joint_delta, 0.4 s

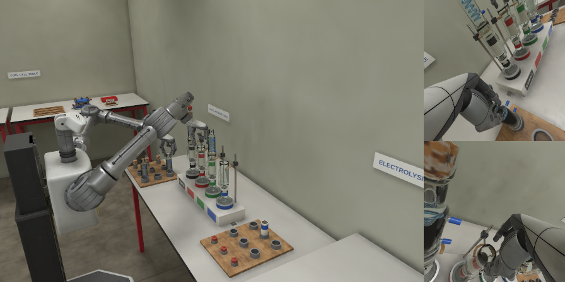R joints 125 26 -101 60 -86 80 -99, 704 59 315, 6 -1 -100, 91 -41 6, 33, tips 13 17 134, 16 84 136, 7 47 80, -11 43 71. L joints 87 91 -87 118 92 -42 17, 619 355 157, 0 0 -100, -85 53 0, 16, tips 15 -31 134, 26 -62 136, 7 -64 135, -11 -47 60. Torso joints 482. Base. Camera 13 -1412 924, 43 83 -35, 89 -46 -2

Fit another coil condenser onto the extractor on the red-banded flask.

R507500504487505509486507t499494500i500507500m500500500r500500500 L500500500500500499500485t501477493i497512495m500510495r500500500 B500500500
